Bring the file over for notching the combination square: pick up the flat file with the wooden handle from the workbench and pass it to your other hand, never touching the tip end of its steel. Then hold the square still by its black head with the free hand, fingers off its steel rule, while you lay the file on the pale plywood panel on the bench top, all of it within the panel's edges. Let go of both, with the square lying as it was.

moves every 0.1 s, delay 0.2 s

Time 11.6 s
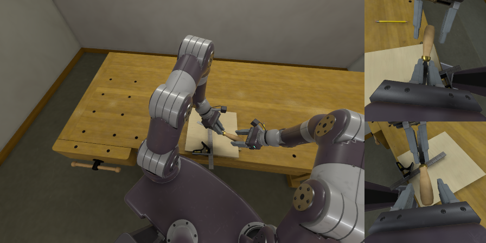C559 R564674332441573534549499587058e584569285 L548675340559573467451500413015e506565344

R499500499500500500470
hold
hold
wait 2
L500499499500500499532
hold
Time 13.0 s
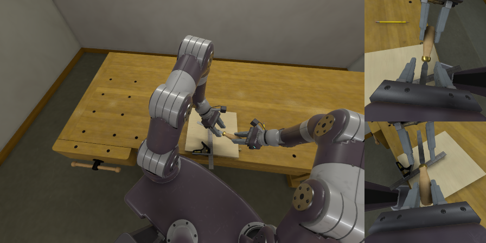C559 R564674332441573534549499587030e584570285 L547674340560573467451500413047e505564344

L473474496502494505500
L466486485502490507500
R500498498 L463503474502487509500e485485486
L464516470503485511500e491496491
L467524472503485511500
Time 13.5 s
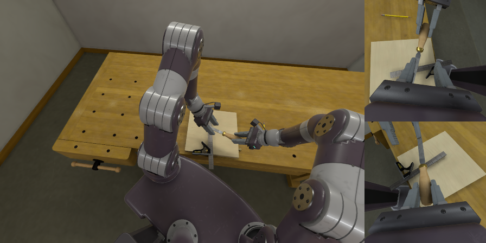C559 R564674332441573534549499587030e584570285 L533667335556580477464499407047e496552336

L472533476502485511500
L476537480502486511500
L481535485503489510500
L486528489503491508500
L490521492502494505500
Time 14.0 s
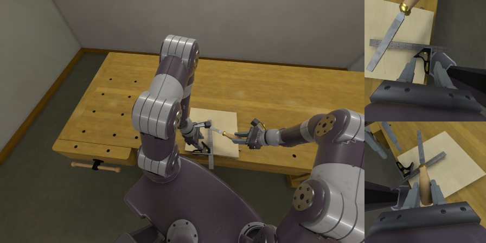C559 R564674332441573534549499587030e584569285 L519683324544590494489499401047e496562335

L493514494
L496507496500499501500
L499501499
hold
hold
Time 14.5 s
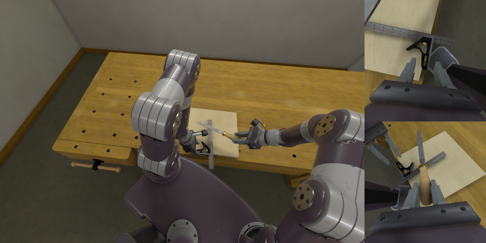C559 R564674332441573534549499587030e584569285 L516690322540592497494500400047e497569335

L501508498
L501516497
L502521498
L502520499
L501516498
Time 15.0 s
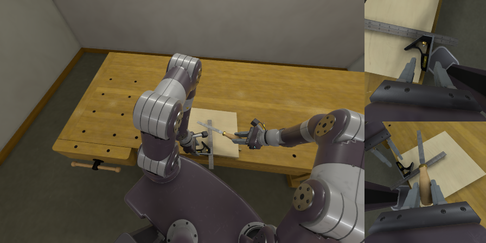C559 R564674332441573534549499587030e584569285 L517696321540592497494499400047e499575337

L500511498
L500505498
L500501499
hold
hold
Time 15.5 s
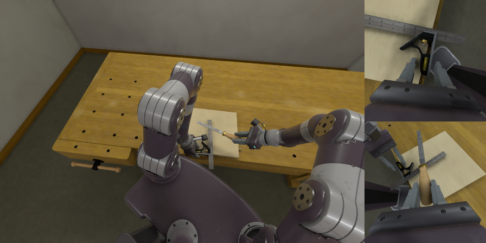C559 R564674332441573534549499587030e584569285 L517701321540592497494500400047e500581338

L499499499500500500460
L499499499500500500460
L500499499500500500473
hold
hold
hold
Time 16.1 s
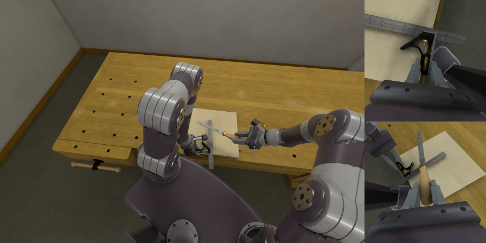C559 R564674332441573534549499587030e584569285 L517701321540592497494499400027e500581338

R499501500501504500500
R499504501501508500500
R498507502500512500500
R499510502500515500500
R499512502500518501500
R500512502500519500500
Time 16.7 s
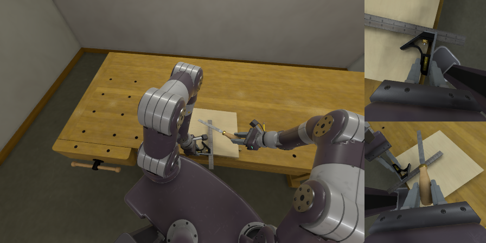C559 R564676333446573542560499580030e583571285 L517701321540592497494499400027e500581338

R500512502500519500500
R500513501500519500500
R501512501501518500500
R501512501501518500500e489509505
R501511501500517500500e489509507
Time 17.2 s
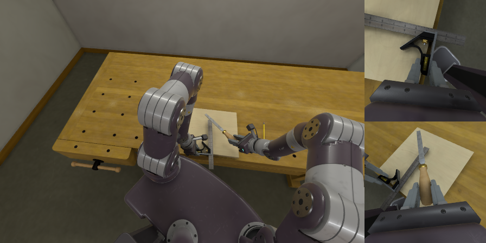C559 R564684335464573558584499554030e578575286 L517701321540592497494499400027e500581338

R502511500500516499500
R502509499500514499500
R501508499501512500500
R501509499501510500500
R501511499500508500500
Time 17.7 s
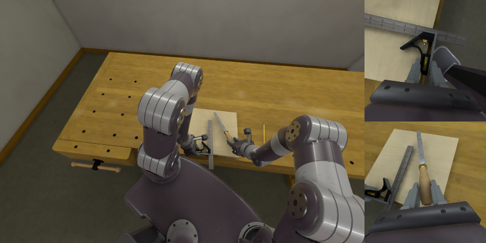C559 R565690336483574565596498527030e572580289 L517701321540592497494499400027e501581338

R500513499
R499515499
R500513499
R500509499
R500504498
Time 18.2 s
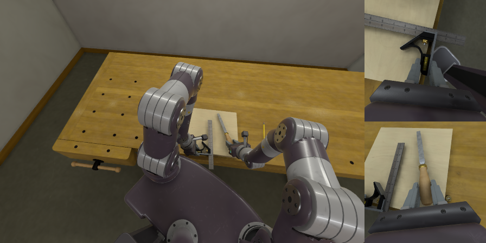C559 R566697336489574566598499518030e571587291 L517701321540592497494499400027e500581338

hold
hold
R500500498500500500530
hold
R500499499
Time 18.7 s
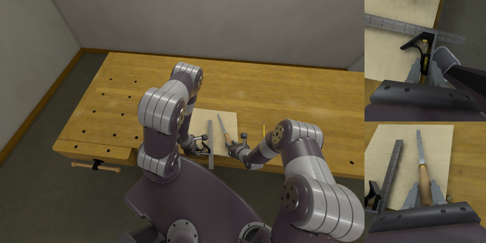C559 R566699336489573567598499518032e571588291 L517701321540592497494499400027e501581338

hold
hold
hold
L500500499500500500520
hold
hold
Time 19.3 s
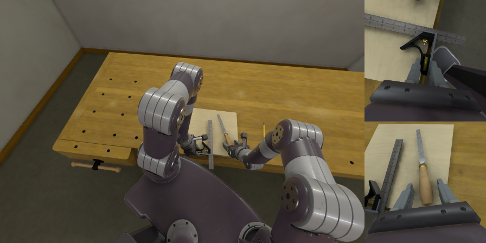C559 R566699336489573567598499518060e571588291 L517701321540592497494499400027e501581338

hold
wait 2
R500492497 L499491499
R501483495 L497481499
R501472492 L495470499
R501466491 L495464498
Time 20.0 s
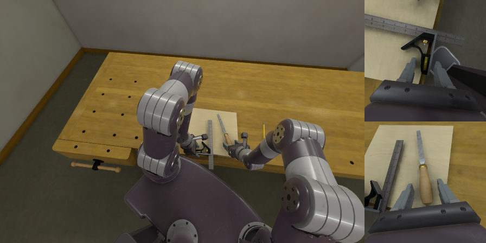C559 R566696335489573567598499518060e571585290 L517698321540592497494499400047e499577337

R501466491 L495464498
R501471492 L496469499
R501479495 L497477499
R501485497 L498484499
R500492498
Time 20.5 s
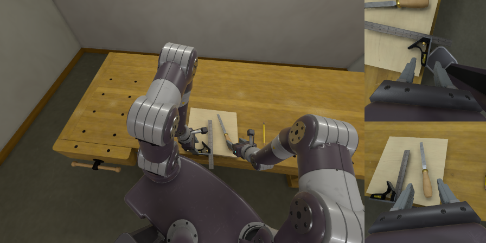C559 R567681331489573567598498518060e570570284 L514682321540592497494500400047e494560331

R500497498 L500497500
hold
hold
hold
hold
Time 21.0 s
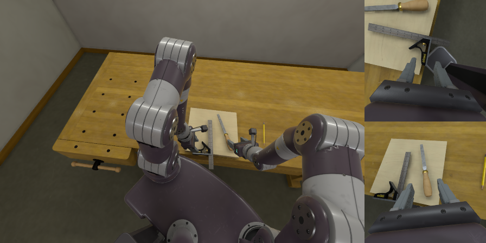C559 R567679331489573567598499518060e570568282 L514680321540592497494499400047e493558330

hold
hold
hold
hold
hold
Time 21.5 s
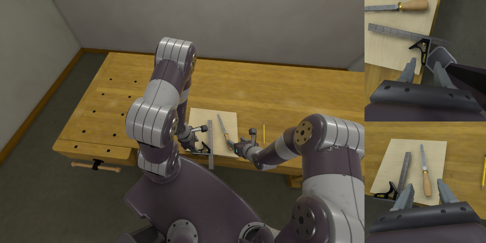C559 R567679331489573567598499518060e570568282 L514680321540592497494499400047e493558330

hold
hold
hold
hold
hold
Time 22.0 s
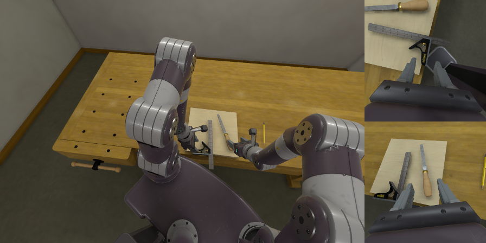C559 R567679331489573567598499518060e570568282 L514680321540592497494499400047e493558330

done
